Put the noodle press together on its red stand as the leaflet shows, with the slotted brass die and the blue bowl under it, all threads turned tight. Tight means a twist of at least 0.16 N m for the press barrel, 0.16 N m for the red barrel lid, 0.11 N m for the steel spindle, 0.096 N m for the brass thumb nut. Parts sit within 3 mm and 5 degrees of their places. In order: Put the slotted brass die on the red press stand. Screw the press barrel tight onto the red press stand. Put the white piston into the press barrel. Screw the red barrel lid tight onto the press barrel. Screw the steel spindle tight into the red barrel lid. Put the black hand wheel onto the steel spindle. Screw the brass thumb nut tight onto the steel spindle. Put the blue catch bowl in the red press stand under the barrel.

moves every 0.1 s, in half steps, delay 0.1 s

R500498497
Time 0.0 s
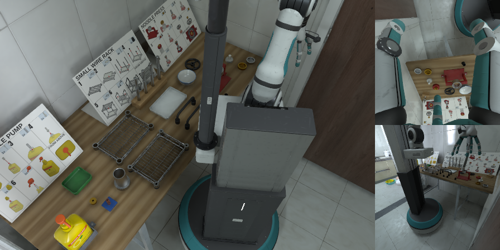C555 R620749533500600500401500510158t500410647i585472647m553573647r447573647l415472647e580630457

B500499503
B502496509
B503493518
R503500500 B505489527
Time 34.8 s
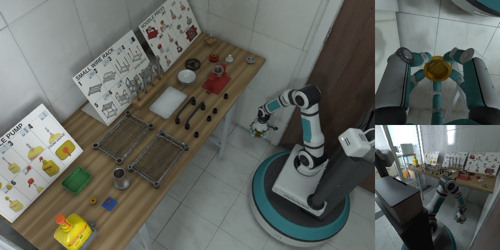C555 R622943548500600500401500484046t500469647i529491646m518525646r481525646l470490646e649795502

R501456498e500458500
R502456501i486503494r509487494e501458498
R502456501e501460498
R500458500e501460498
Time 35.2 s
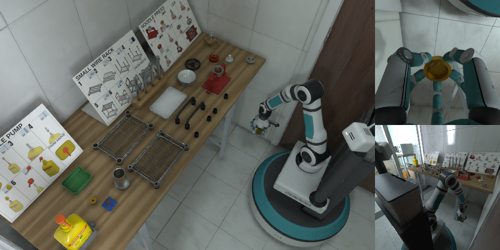C555 R622934548500600500401500484046t500469647i529490646m518525646r481525646l470490646e649785502

R501458498e500460500
R501460498e499460502
R500456500e500458500
R500456500e500458500
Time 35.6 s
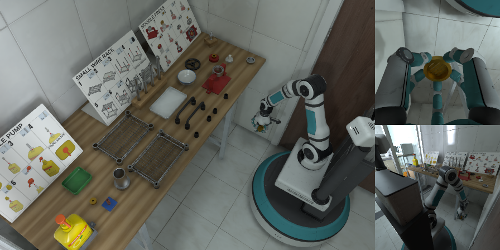C555 R622925548500600500401500484046t500469647i529490646m518525646r481526646l470490646e649777502

R500456500e500458500
R501456498e500458500
R501454498e501456498
R502456501e500458500
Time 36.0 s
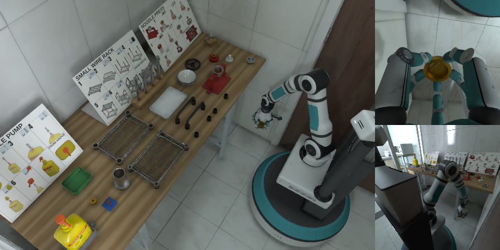C555 R622916548500600500401500484046t500469647i529490646m518525646r481526646l470490646e649768502

R502456501e500458500
R500456500e501458498
R501458498e500460500
R501458498e500460500
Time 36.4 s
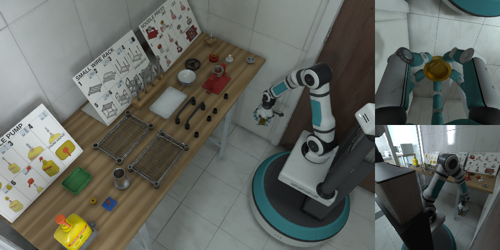C555 R622907548500600500401500484046t500469647i529490646m518525646r481526646l470490646e649758502

R501456498e501458498
R500456500e500458500
R500456500e499458502
R500456500e500458500
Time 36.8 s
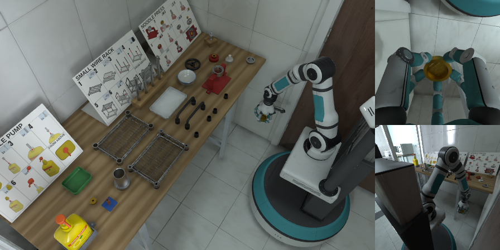C555 R622898548500600500401500484046t500469647i529490646m518525646r481526646l470490646e649749502

R503458500i486504494m492489495r508486494e500460500
R503458500e500460500
R501456498e500458500
R500458500e499458502
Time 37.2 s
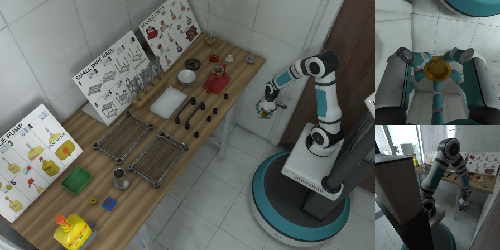C555 R622889548500600500401500484046t500469647i529490646m518525646r481525646l470490646e649740502

R500464500e498462506
R500472500e497468507
R501478498e497478503
R503484500e500488500
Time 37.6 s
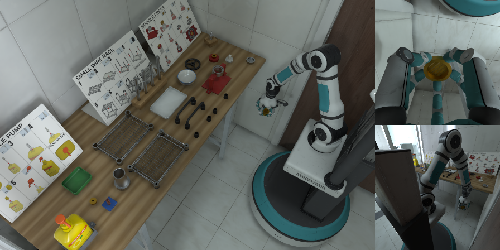C555 R621882548500600500401500484046t500469647i529490646m518525646r481525646l470490646e648732504

hold
hold
hold
hold
R501490498e501492498
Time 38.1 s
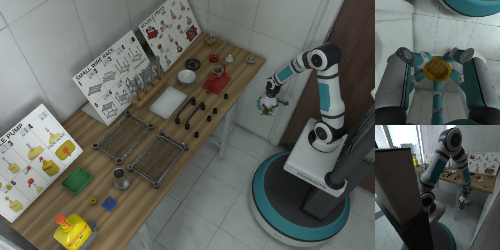C555 R622881548500600500401500484046t500469647i529490646m518525646r481525646l470490646e648731504

R501482498e501484498
R500476500e500478500
R500472500e500472500
R501464498e500466500
